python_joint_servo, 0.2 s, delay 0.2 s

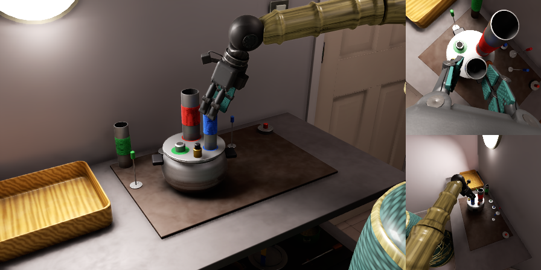R joints 151 30 53 107 124 63 43, 693 -55 265, 37 12 -92, 29 -96 -1, 51. Torso joints 403. Base. Camera -68 653 702, 67 -59 -45, -66 -75 -2
arm.servo_j([2.643, 0.528, 0.922, 1.867, 2.158, 1.096, 0.749])
arm.gripper.move(0.051)
torso.move(0.403)
base.move(0.000, 0.000, 0.000)

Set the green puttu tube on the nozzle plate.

arm.servo_j([2.646, 0.520, 0.939, 1.825, 2.181, 1.130, 0.724])
